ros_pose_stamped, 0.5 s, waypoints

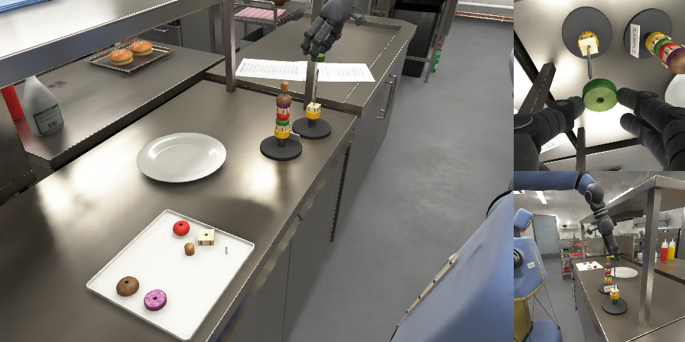R 785 -390 1153, 34 13 -93, -8 99 11, 37, tips 0 -28 180, 15 28 181, -15 35 178. Base. Camera 55 542 1552, 59 -55 -59, -68 -74 1
pose: {position: {x: 0.7848, y: -0.3902, z: 1.1530}, orientation: {x: -0.027, y: 0.982, z: 0.062, w: 0.176}}
gripper: {position: 0.0373}
thumb: {thumb_x: 0.0000, thumb_y: -0.0280, thumb_z: 0.1802}
index: {index_x: 0.0152, index_y: 0.0282, index_z: 0.1809}
middle: {middle_x: -0.0152, middle_y: 0.0354, middle_z: 0.1781}
base: {forward: 0.0000, left: 0.0000, turn_left: 0.000}

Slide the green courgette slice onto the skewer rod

pose: {position: {x: 0.7908, y: -0.3995, z: 1.1520}, orientation: {x: -0.026, y: 0.982, z: 0.058, w: 0.179}}
gripper: {position: 0.0229}
thumb: {thumb_x: 0.0000, thumb_y: -0.0250, thumb_z: 0.1796}
index: {index_x: 0.0152, index_y: 0.0242, index_z: 0.1799}
middle: {middle_x: -0.0152, middle_y: 0.0351, middle_z: 0.1781}
base: {forward: 0.0001, left: 0.0000, turn_left: 0.000}
